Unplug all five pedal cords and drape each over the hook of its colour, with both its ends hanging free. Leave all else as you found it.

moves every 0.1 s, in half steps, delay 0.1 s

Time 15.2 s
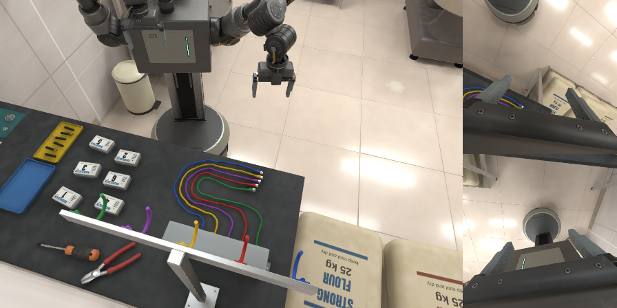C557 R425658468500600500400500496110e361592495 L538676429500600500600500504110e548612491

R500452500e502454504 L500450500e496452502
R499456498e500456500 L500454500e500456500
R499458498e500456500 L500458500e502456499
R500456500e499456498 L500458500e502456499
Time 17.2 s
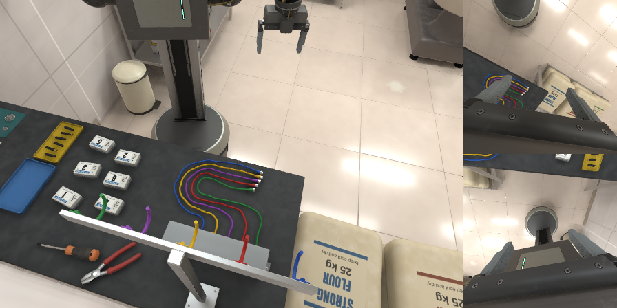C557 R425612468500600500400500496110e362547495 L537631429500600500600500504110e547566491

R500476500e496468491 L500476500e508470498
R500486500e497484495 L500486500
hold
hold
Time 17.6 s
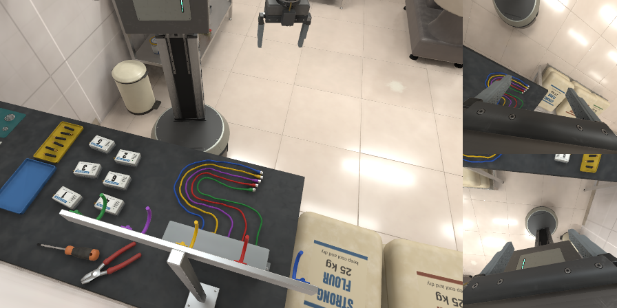C557 R425608468500600500400500496110e361540494 L537627429500600500600500504110e548560491

hold
hold
B503500498
B514500493
R499500498 B528500486
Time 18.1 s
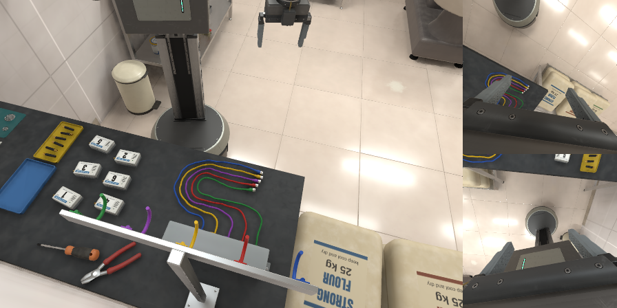C557 R425608468500600500400500496110e361541494 L537626429500600500600500504110e548560490

B542499479
B552499473
B560498470
B563498469
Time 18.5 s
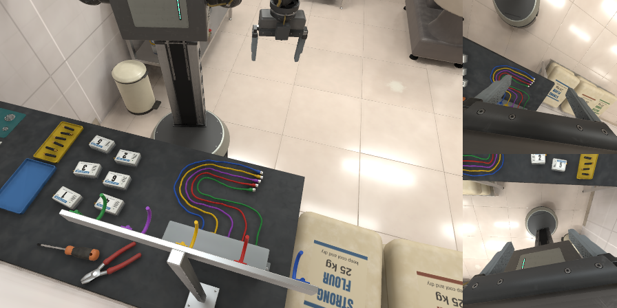C557 R421608454500600500400500502110e359540482 L531626407500600499600500498110e545560468

R497498504 B561498469
B554499474
B545499478
B533499484
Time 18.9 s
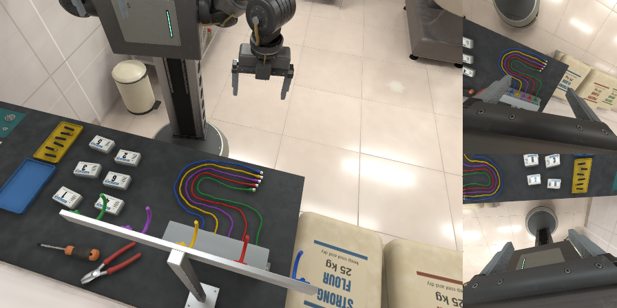C557 R413608429500600500401500510110e353540464 L518627373500600500599500490110e537560434

B518500491
hold
R503496512
hold
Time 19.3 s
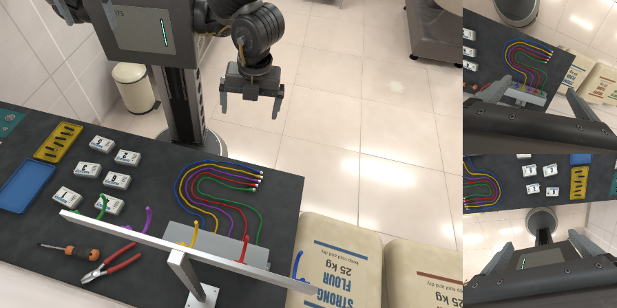C557 R409608420500600501401500513110e351541457 L513627361500600500599500487110e534560421

hold
hold
hold
hold
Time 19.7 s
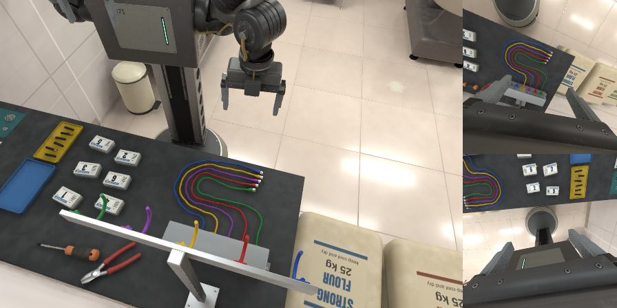C557 R410608421500600500401500513110e351540457 L513627363500600500599500487110e534560422

hold
hold
hold
hold
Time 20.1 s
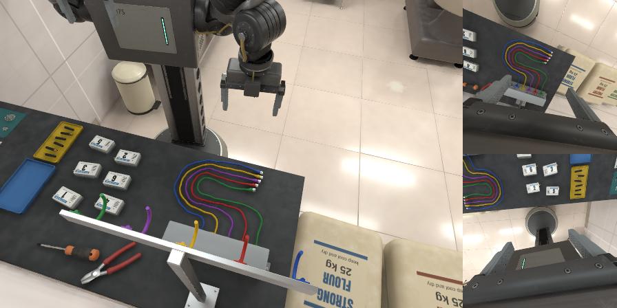C557 R410608422500600500401500513110e351540457 L513626363500600500599500487110e534560422

L503500496
L511496499497500499500
L520492500494502501500
L532488498489504501500
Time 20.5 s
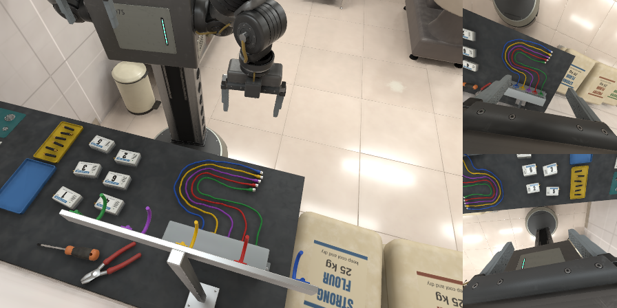C557 R409608421500600500401500513110e351540457 L514626362500600499599500487110e534560422

L543488497487504501500e530496535
L553486495483504501500e534496544
L562484495480504500500e542500551
L569484496478506501500e550506554
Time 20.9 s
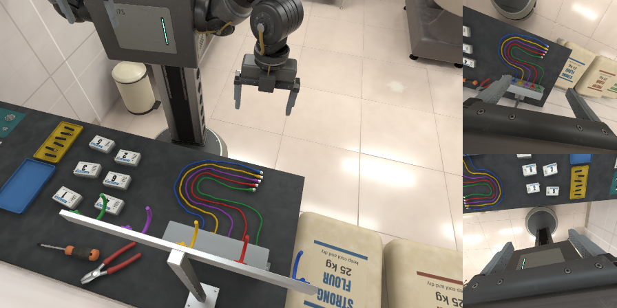C557 R410608421500600500401500513110e351540457 L522624361499600491599500484110e540560428

L574484498476508500500e555510560
L581486497472508502500e560516567
L583490498470508501500e563524572
L583496498468510502500e565534573
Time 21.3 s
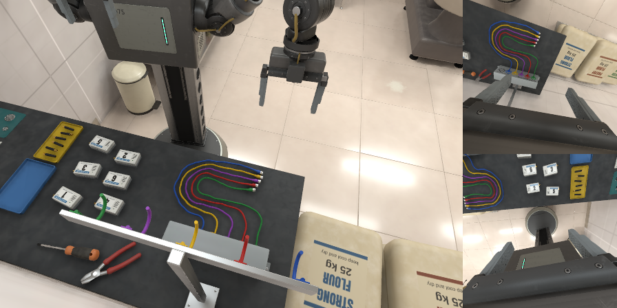C557 R409608421500600500401500513110e351540457 L537621361497597474598498479110e551562440

L577502499468512502500e565544573
L573508496466512503500e567554572
L565514492464512504500e567566568
L553518486461512503500e564576561
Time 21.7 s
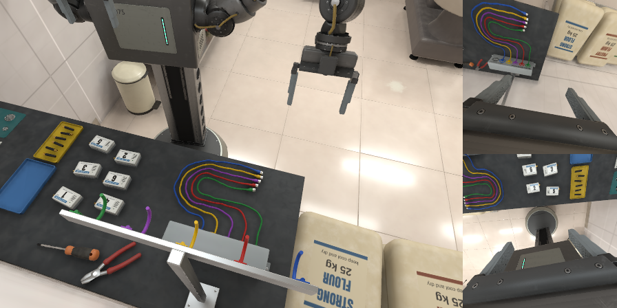C557 R410608421500600500401500513110e351540457 L553621360492588454596494473110e565570454

L536522478460514504500e560586553
L520522473458516504500e555594542
L505522464458516504500e551600529
L492524460457516503500e543602517
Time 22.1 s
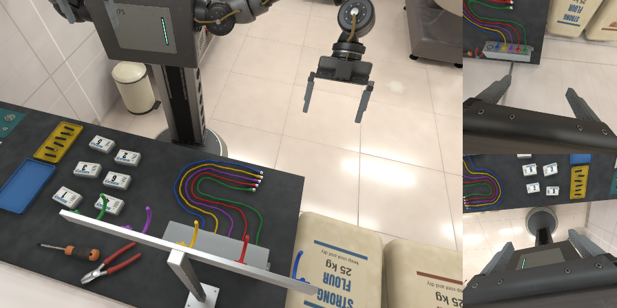C557 R410608421500600500401500513110e351540457 L561625356483572432593489465110e577587465

L485526458461514496500e535600503
L481534460467512491500e528598493
L479538461471510485500e519590480
L472542460475510481500e513576476
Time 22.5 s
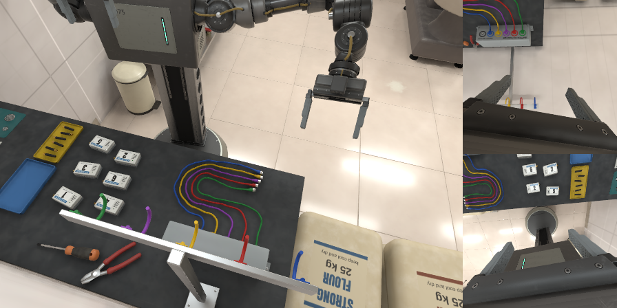C557 R410608421500600500401500513110e351541457 L559631348476552418589478460110e585607466

L461536459478512477500e507568463
L448530456479512474500e505562458
L438520452478512473500e498552450
L430514454478512473500
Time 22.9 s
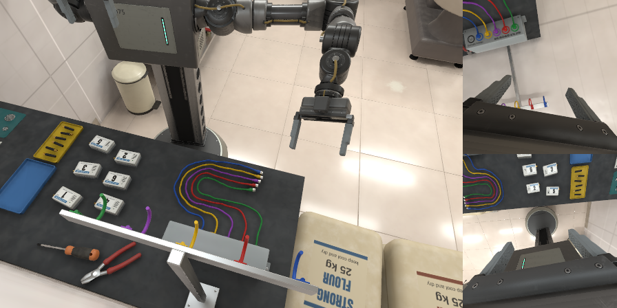C557 R410608421500600500401500513110e351540457 L552638340476541412581458459110e586622459

L425506458480514472500
Re499500498 L420496462480514472500e488526442
L419488465480512472500e484514439
L418480466478512468500e483502440
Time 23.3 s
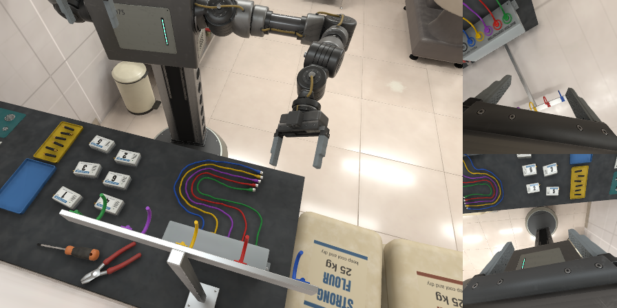C557 R410608421500600500401500513110e351541457 L537640331475533409567438459110e584629448

L416480471480512467500e483498440
L428478479484510470500e482492449
L434474482483508473500e482488453
L440474486484508475500e483484459
